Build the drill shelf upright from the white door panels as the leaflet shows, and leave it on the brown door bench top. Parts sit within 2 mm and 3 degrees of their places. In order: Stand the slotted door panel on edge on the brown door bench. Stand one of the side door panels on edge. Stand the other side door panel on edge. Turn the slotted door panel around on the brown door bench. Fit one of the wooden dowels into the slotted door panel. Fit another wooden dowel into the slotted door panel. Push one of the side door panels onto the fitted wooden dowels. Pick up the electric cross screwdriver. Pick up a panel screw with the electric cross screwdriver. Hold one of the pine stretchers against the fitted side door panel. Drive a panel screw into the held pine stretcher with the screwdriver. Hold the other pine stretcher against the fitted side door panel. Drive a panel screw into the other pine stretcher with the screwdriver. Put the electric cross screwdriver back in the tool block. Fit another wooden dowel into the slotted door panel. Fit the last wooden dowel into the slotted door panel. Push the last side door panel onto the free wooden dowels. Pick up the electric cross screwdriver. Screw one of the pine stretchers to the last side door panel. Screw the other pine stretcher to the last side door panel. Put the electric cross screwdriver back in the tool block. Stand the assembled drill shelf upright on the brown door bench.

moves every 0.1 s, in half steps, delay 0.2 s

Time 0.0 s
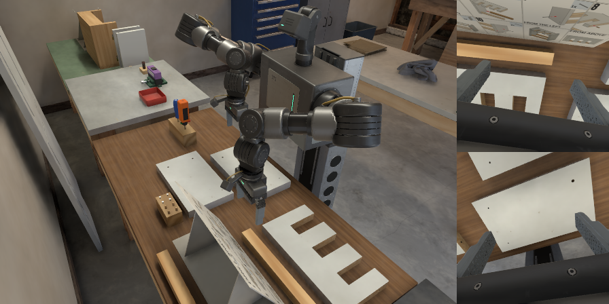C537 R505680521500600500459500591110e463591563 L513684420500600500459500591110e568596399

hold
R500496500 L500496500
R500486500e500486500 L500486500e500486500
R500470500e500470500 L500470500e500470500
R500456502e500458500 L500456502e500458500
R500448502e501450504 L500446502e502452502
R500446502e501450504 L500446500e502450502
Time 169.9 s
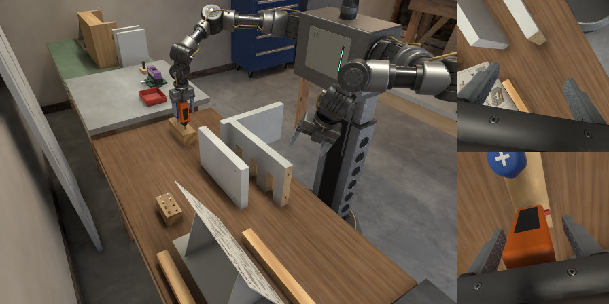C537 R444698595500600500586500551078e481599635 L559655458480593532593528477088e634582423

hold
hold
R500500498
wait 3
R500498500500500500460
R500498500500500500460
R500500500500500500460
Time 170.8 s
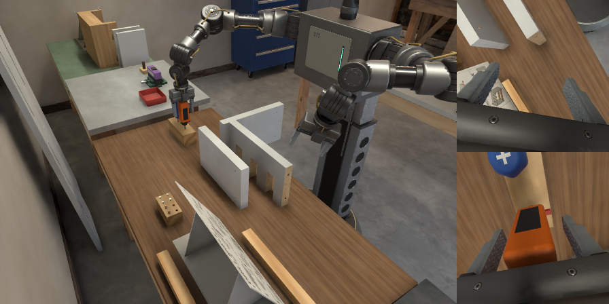C537 R443699594500600500586500551078e480600635 L559655458480593532593527477088e634582423

R500500500500500500460
R500500500500500500460
R500500500500500500460
R500500502500500500490
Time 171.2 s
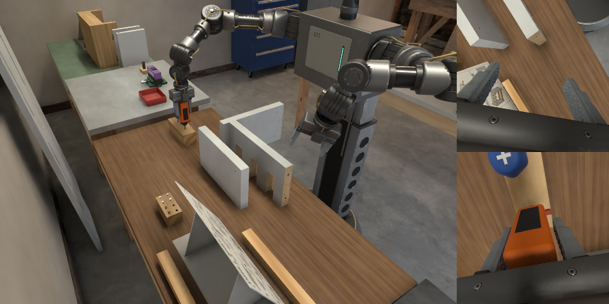C537 R443699594500600500586500551053e480600635 L559655458480593532593527477088e634582423

R500500502500500500490
R500500502500500500490
R500500500
hold
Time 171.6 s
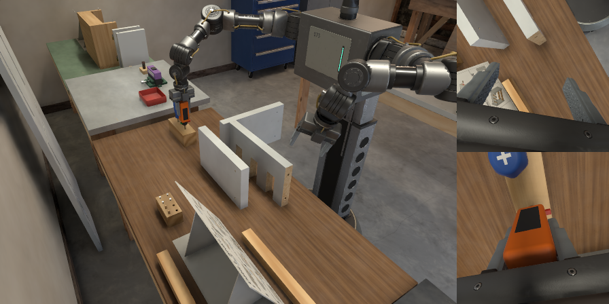C537 R443699595500600500586500551042e480600635 L559655458480593532593528477088e634582423

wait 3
R500490500
R500478502
R500460500
R502444500
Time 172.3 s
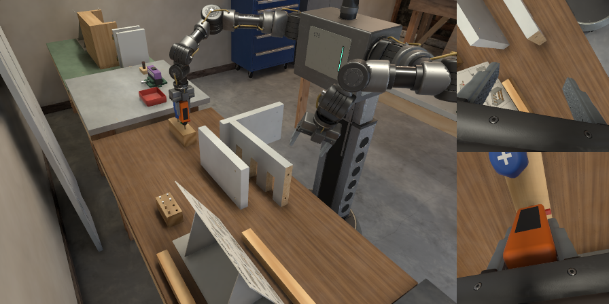C537 R443698595500600500586500551042e480599635 L559655458481593532593527477088e634582423

R502430500
R502422500
R500422500500502500500
R502426498500508500500
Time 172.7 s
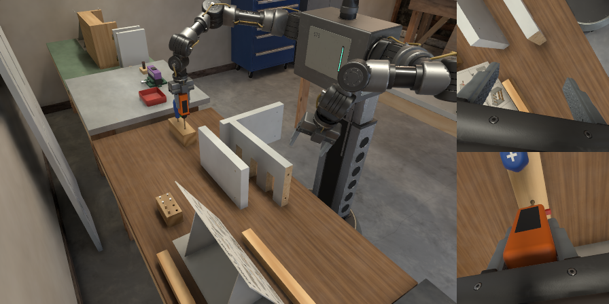C537 R443687595500600500586500551042e481593636 L559655458481593532593527477088e634582423

R503438495500520500500
R504452491500532500500
R506472487500546500500
R505486483500556500500
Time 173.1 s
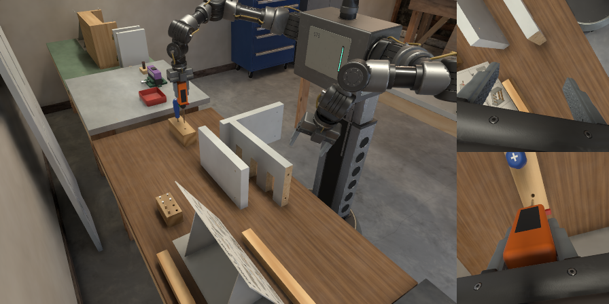C537 R444673594499600500591501543042e483586638 L559655458481593532593527477088e634582423

R505496483500560500500e498500488
R507498482500560500500e499492486
R507498482500562500500e500494488
R507496482500562500500e500500490
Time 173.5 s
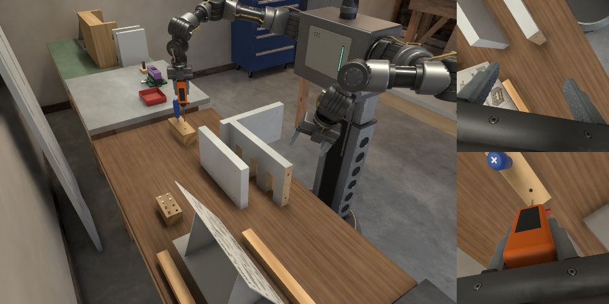C537 R444671591499600500600501506042e483585636 L559654458480593532593527477088e634582423

R507496482498562500500e500498488
R507496482500562500500e502492487
R507496482500562500500e500498488
R507496482500562500500e500500488
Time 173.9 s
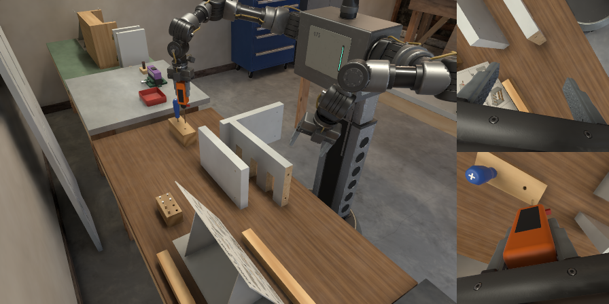C537 R446671587499600500593500463042e482584634 L559655458481593532593527477088e634581423

R507498482500562500500e501494486
R507496482500562500500e501494486
R507496482500562500500e500500488
R507496482500562502500e499500486
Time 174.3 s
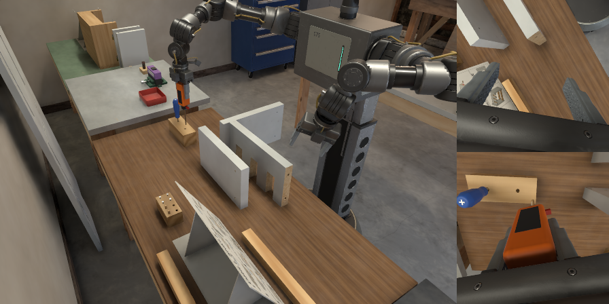C537 R447671584500600500569500427042e482584631 L559655458481593532593527477088e634581423

R507498482500562502500e501494484
R507496482500562500500e501496486
R507496482500564500500e499504486
R507496482500562500500e501496486
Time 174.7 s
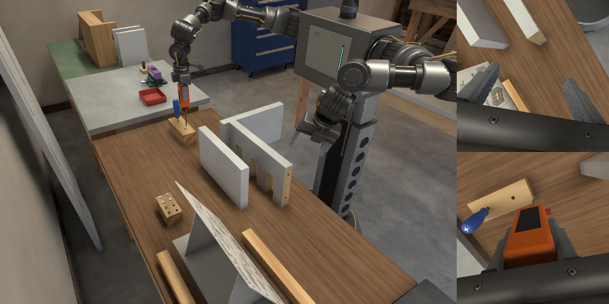C537 R448671580499600501537501407042e482583628 L559655458480593532593527477088e634581423

R507496482500562500500e502496487
R507496482500562500500e502498487
R507496482500562500500e501498486
R506496480500562500500e503494483
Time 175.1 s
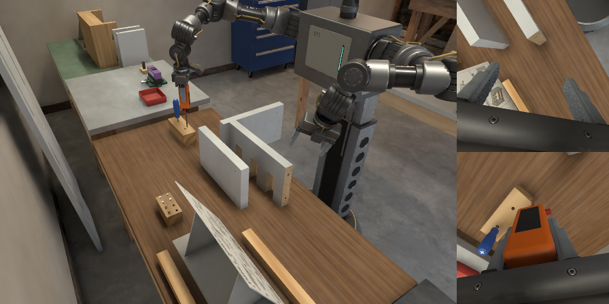C537 R449670576499600501488501401042e482583625 L559655458480593532593527477088e634581423

R507496482500562500500e501498486
R507496482500562500500e502500487
R507496482500562500500e503494485
R507496482500562500500e503494485
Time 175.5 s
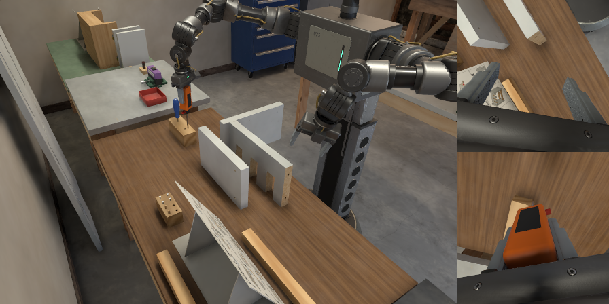C537 R450670573500600501447501415042e483583622 L559655458481593532593527477088e634581423

R507496482500562500500e502500487
R507498482500564500500e502500487
R507498482500562500500e503494485
R507496482500562500500
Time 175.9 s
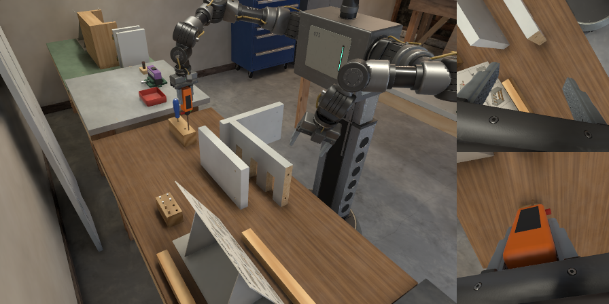C537 R451670569500600501416501445042e483583619 L559655458480593532593527477088e634581423

R507496482500562502500e502500489
R507496482500562500500e504496487
R507496482500562500500e503498485
R507496482500562500500e502502487
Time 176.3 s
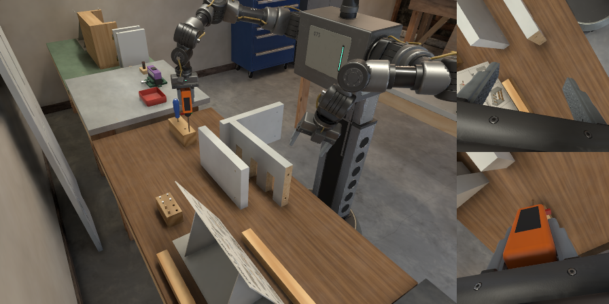C537 R452670565500600501401500486042e483583616 L559655458481593532593527477088e634581423

R507496484500558500500e502500489
R506496487500552500500e504494489
R504498491500538500500e502496491
R505496493500526500500
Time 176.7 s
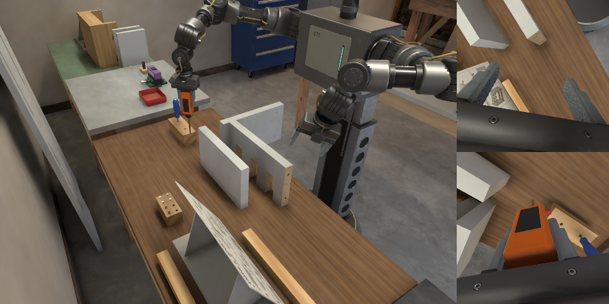C537 R454669562500600501404500527042e484583613 L559655458480593532593527477088e634581423

R503496495500514500500
hold
hold
hold
